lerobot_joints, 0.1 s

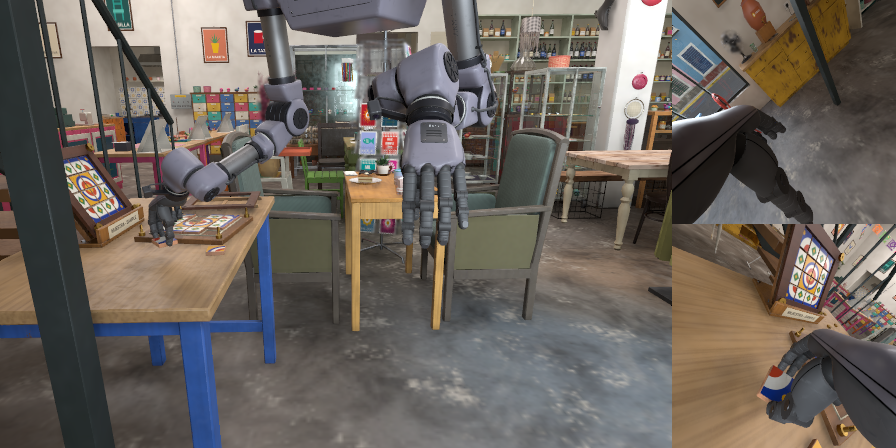R joints -20 4 88 -38 -78 109, 247 -411 838, 0 -6 -100, -12 -99 6, 43, tips 15 17 124, 23 75 125, 5 76 125, -12 41 57, -27 39 53. L joints -33 0 133 -19 -68 32, 279 320 1005, 0 0 -100, -86 -50 0, 96, tips 15 12 123, 26 -105 124, 5 -106 125, -16 -106 122, -40 -102 103. Torso joints 640. Base. Camera 783 589 1162, -75 -61 -27, -63 78 -1
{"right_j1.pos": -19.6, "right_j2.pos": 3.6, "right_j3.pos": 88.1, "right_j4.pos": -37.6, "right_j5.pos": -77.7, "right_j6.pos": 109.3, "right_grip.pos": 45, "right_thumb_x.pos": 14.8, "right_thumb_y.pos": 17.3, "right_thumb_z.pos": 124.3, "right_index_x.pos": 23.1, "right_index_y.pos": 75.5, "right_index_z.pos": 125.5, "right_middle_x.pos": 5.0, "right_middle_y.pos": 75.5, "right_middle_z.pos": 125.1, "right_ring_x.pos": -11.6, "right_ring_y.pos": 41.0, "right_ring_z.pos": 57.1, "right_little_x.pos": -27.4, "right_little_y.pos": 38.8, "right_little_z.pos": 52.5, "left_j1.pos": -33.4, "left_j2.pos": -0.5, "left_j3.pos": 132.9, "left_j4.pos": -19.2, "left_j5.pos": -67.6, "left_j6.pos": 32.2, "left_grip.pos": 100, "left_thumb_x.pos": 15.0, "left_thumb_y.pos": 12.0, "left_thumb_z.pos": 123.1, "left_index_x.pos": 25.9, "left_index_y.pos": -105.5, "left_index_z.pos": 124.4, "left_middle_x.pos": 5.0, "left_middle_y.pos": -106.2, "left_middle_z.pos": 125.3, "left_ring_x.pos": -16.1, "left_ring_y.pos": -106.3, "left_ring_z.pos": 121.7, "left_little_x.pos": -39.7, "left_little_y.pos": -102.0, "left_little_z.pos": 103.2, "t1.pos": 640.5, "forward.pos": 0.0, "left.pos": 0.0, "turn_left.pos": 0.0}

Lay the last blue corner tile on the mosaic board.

{"right_j1.pos": -22.9, "right_j2.pos": 6.3, "right_j3.pos": 90.0, "right_j4.pos": -30.6, "right_j5.pos": -89.2, "right_j6.pos": 124.4, "right_grip.pos": 30, "right_thumb_x.pos": 16.0, "right_thumb_y.pos": 32.1, "right_thumb_z.pos": 122.2, "right_index_x.pos": 22.1, "right_index_y.pos": 68.1, "right_index_z.pos": 124.2, "right_middle_x.pos": 5.0, "right_middle_y.pos": 68.3, "right_middle_z.pos": 123.6, "right_ring_x.pos": -11.5, "right_ring_y.pos": 41.5, "right_ring_z.pos": 56.7, "right_little_x.pos": -27.3, "right_little_y.pos": 39.2, "right_little_z.pos": 51.6, "left_j1.pos": -33.4, "left_j2.pos": -0.6, "left_j3.pos": 132.9, "left_j4.pos": -19.3, "left_j5.pos": -67.5, "left_j6.pos": 32.0, "left_grip.pos": 100, "left_thumb_x.pos": 15.0, "left_thumb_y.pos": 12.0, "left_thumb_z.pos": 123.1, "left_index_x.pos": 25.9, "left_index_y.pos": -105.4, "left_index_z.pos": 124.4, "left_middle_x.pos": 5.0, "left_middle_y.pos": -106.2, "left_middle_z.pos": 125.3, "left_ring_x.pos": -16.1, "left_ring_y.pos": -106.3, "left_ring_z.pos": 121.7, "left_little_x.pos": -39.7, "left_little_y.pos": -102.0, "left_little_z.pos": 103.2, "t1.pos": 640.5, "forward.pos": -0.1, "left.pos": 0.0, "turn_left.pos": 0.0}
